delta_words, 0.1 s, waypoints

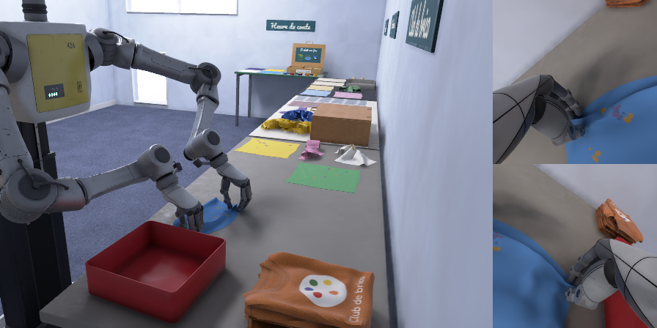R -146 569 1019, 1 100 0, 84 -1 -55, 9, tips 16 35 134, 25 60 135, 7 60 135, -11 61 131. L -22 569 1208, 0 100 0, -95 0 32, 15, tips 16 -34 134, 25 -66 135, 6 -64 135, -11 -65 131. Base. Camera 586, 1 33 94, 100 -3 0

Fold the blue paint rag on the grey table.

R left 3 down 4 away 2 tipaway 0 close 8t501504501i500493500m500493500r500493500 L left 5 down 4 away 2 tipaway 0 close 8t500497500i500504500m500506500r500506500 B500500500
